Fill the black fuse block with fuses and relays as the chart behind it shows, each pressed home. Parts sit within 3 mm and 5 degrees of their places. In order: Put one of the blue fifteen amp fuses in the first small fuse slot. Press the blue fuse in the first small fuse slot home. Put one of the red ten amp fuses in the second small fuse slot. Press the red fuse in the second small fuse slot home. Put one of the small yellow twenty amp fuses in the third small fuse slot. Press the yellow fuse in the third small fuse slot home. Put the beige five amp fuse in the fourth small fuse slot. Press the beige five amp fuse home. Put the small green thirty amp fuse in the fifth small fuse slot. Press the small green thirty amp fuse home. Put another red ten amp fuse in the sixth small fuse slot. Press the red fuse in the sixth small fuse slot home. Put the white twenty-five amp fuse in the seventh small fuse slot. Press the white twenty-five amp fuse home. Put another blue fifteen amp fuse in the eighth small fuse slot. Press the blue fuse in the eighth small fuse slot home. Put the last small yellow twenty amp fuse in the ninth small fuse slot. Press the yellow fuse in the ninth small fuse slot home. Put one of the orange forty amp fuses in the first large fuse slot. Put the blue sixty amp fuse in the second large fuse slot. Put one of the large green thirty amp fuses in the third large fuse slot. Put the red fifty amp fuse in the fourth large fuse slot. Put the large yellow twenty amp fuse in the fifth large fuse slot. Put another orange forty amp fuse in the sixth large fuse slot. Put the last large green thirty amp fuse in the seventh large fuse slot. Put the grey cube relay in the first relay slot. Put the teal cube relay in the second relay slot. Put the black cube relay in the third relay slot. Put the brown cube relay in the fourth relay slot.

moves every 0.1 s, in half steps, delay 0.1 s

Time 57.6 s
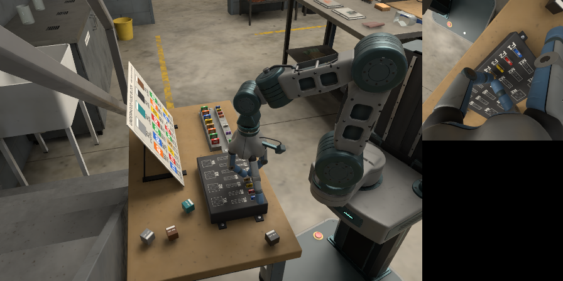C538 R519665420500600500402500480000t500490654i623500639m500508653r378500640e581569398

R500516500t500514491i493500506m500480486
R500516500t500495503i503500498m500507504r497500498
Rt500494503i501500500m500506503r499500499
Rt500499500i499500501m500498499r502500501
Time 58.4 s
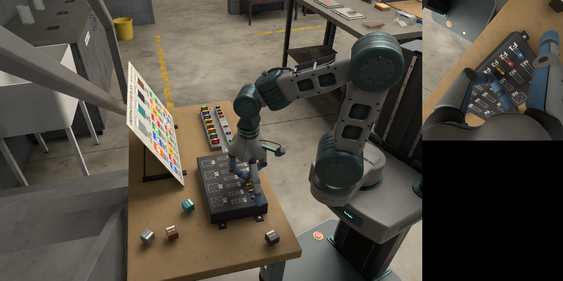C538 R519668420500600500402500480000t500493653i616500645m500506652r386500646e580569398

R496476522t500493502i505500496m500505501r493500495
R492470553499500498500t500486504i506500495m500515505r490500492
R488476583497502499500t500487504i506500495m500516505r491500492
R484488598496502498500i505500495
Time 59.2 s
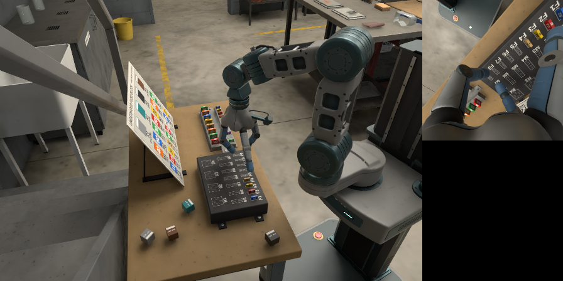C538 R515662447501600497402500480024t500478658i623500639m500522657r376500638e568569409

R483504600497500499500e450508565
R485510597497500499500
R486520591
R490536567
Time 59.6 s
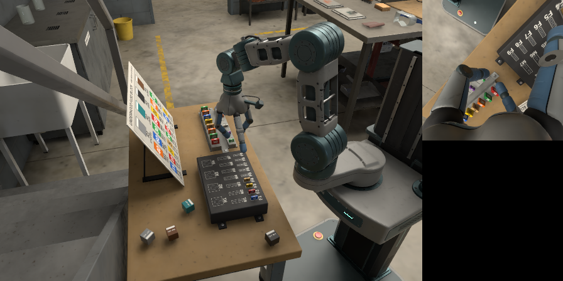C538 R512663468502600494402501480025t500478658i624500638m500522657r376500638e557571424

R494546538
R497542514501500502500
R499534503
R500528500
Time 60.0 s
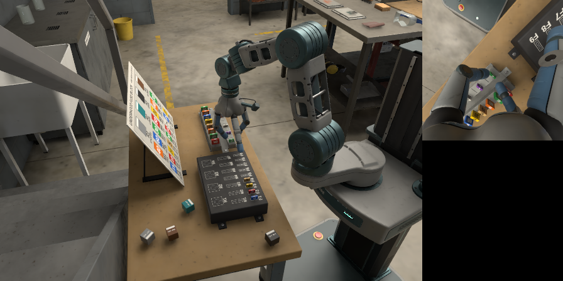C538 R511673478502600493402500480025t500478658i624500638m500522657r376500638e551573434

R501524497
hold
R500504500
hold
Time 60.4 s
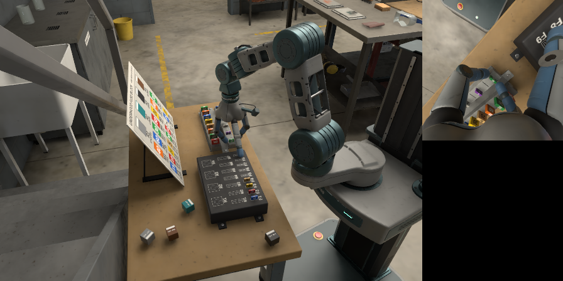C538 R511677478501600494402500480025t500478658i624500638m500522657r376500638e550574436

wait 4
Rt500505500m500495500
hold
Rt500505500m500495500
Rt500503499i499500501m500495498
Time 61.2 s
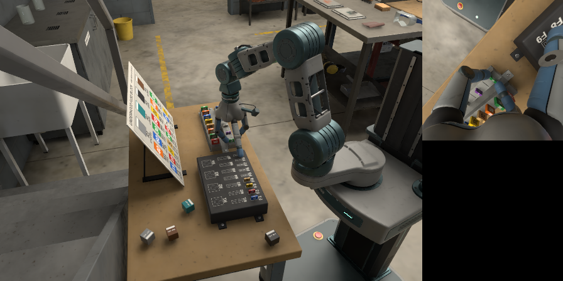C538 R511677478501600494402500480018t500481658i624500638m500519658r376500638e550574436

Rt500507497i496500503m500490495r503500503
Rt500508495i493500506m500487493r507500506
Rt500507496m500490495r507500506
Ri493500505m500489495r507500506
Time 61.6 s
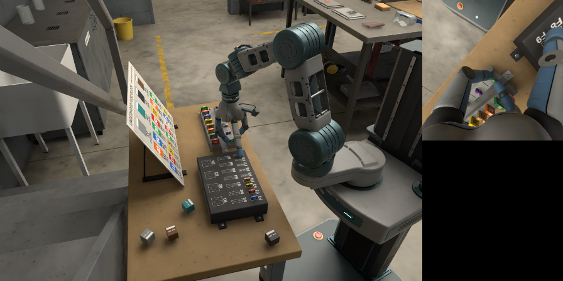C538 R511677478501600494402500480014t500484657i622500640m500517657r378500640e550574436

Rt500508496i493500505m500487493r507500505
R500492500t500509496i493500505m500485493r507500505
R500478500i493500505r507500505
R502460492i493500505r507500505
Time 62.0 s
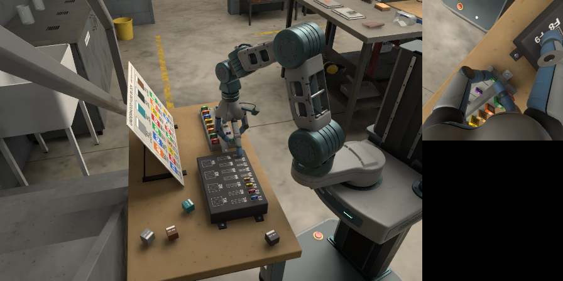C538 R511675478501600493402500480014t500484657i616500644m500517657r388500648e550574436

R503440479i493500504r507500504
R508440454i494500504r504500502
R513460426
R514482406t500508496i496500503m500487493r503500502
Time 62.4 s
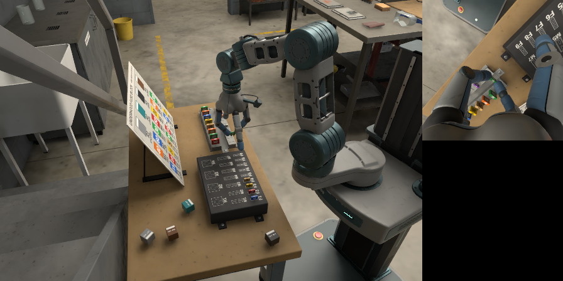C538 R512664471501600494402500480014t500484657i609500649m500517657r395500652e555571428

R516494398t500508497i496500503r505500503
R516498398i495500503
R516500398i495500503m500488494r501500500
R516500398t500508496i494500503
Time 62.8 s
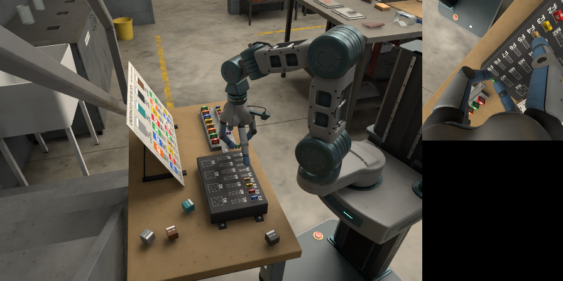C538 R515663450501600494402500480014t500483657i604500652m500516657r399500655e565569413

R515500401t500507497i495500503m500490495r501500500
R514504416t500506497i495500503r503500501
R510510436m500491496r504500502
R505512461
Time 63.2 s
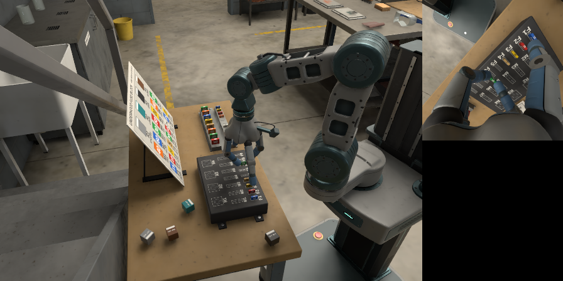C538 R518663432501600494402500480014t500483657i599500655m500517657r400500655e575569403

R502512482
R501510497
hold
R500502500
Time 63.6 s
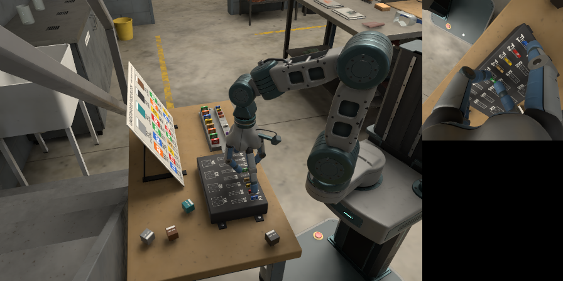C538 R518666426501600494402500480014t500484657i597500656m500517657r403500656e576569401

Rt500505498
Ri501500499
Rt500511494i505500497m500482490r496500498
Rt500519489i506500497m500471482r495500497
Rt500523486i503500499m500466476r497500498
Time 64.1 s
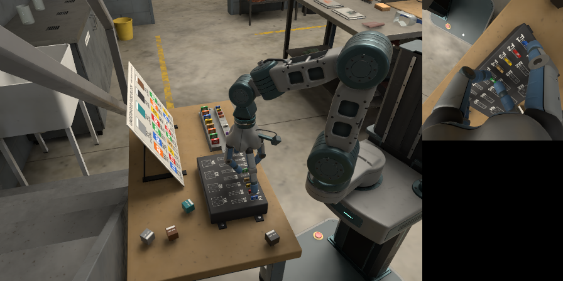C538 R518666426501600494402500480014t500484657i598500655m500517657r402500656e576569401

Ri499500501r501500500
Ri497500502
Ri497500501m500466475r503500502
hold
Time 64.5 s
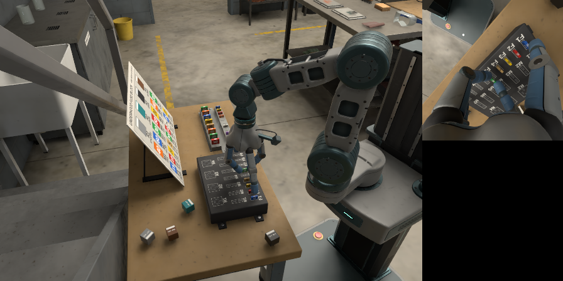C538 R518666426501600494402500480012t500485656i600500655m500516657r400500654e576569401

hold
Rt500520489i512500493r488500493
Ri514500492r486500492
Ri514500492m500466476r486500492
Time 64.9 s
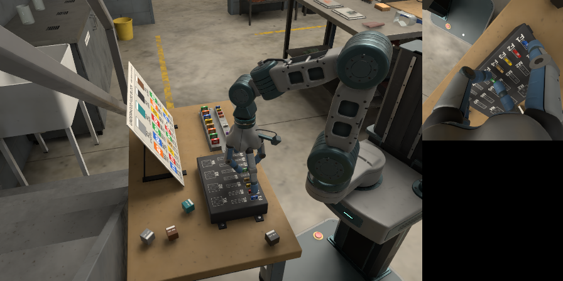C538 R518666426501600494402500480012t500485656i600500654m500516657r400500655e576569401

Rt500521488i513500491r487500491
Ri512500491r490500492
Ri509500492
Ri508500493r493500493
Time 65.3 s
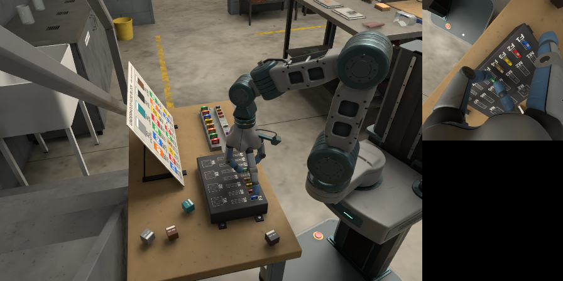C538 R518666426501600494402500480012t500484657i617500644m500516656r383500644e576569401

Ri506500494r493500493
hold
hold
R500506500
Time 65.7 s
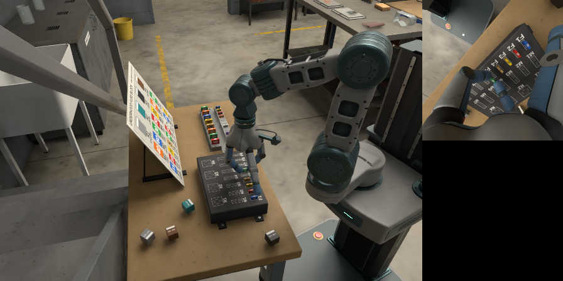C538 R518666426501600494402500480012t500484657i625500636m500516656r377500638e576569401

R500514500
R500516500
R500512500
R500508500
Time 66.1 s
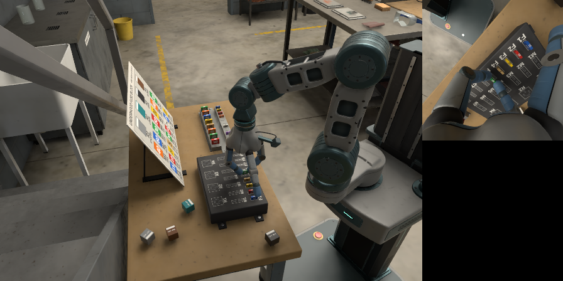C538 R518668426501600494402500480012t500484657i625500637m500516656r377500638e575569402

R502508499
R502510499
R502514499
R502516499
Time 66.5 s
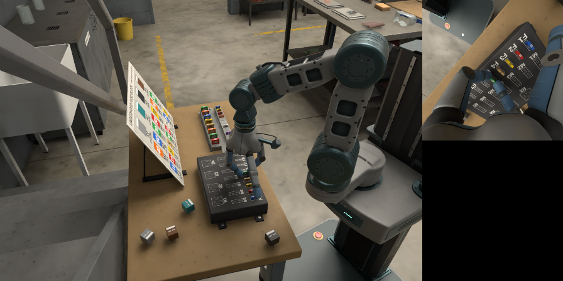C538 R518669426501600494402500480012t500484657i625500637m500516656r377500638e574569402

R502516499
hold
R501514497
hold
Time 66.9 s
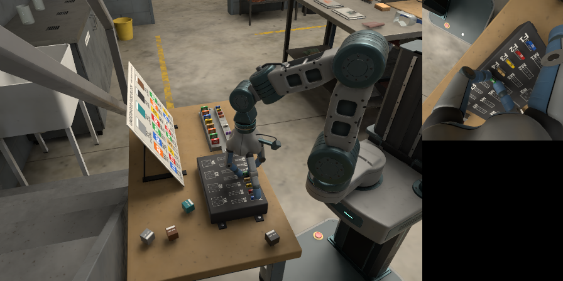C538 R519670426501600494402500480012t500484656i625500637m500516656r377500638e574569402

Rm500471481
Rt500516492i501500499m500477487r497500498
R501508497t500505497i501500500m500492496r499500499
R501502497t500499500i499500500m500501500r501500501
Rt500497500i499500500m500503500
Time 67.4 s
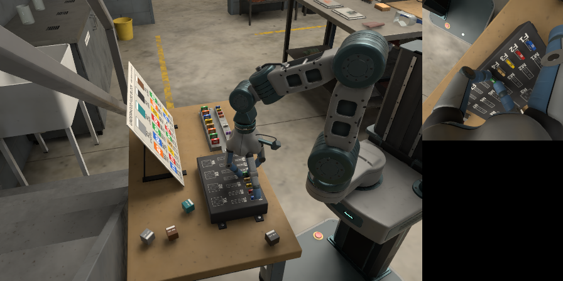C538 R519670426501600494402500480012t500485656i625500636m500516656r375500637e574569402

R502500499t500497500m500503500
Ri501500499
R500498500
R498488501503500501500
